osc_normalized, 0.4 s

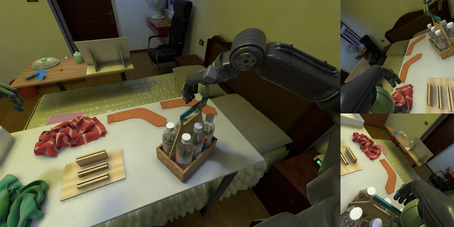R 433 -234 1127, 0 0 -100, 91 41 0, 35, tips 15 22 125, 21 72 125, 4 72 125, -13 72 121, -28 75 109. L 503 282 1179, 8 -10 -99, -62 78 -12, 49, tips 15 -15 124, 24 -79 126, 6 -79 125, -10 -40 66, -22 -39 59. Base. Camera 101 -28 1434, 69 -25 -68, -34 -94 0

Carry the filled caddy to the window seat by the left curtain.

[0.067, 0.005, -0.025, 0.003, 0.015, 0.000, 0.49, -0.001, 0.040, 0.000, 0.000, -0.030, -0.004, 0.000, -0.029, -0.003, 0.000, -0.031, 0.000, 0.000, -0.030, 0.000, 0.000, 0.000, 0.000, 0.000, 0.000, 0.000, -0.01, 0.000, 0.000, 0.000, 0.000, 0.000, 0.000, 0.000, 0.000, 0.000, 0.000, 0.000, 0.000, 0.000, 0.000, 0.000, 0.000, 0.000, 0.000]
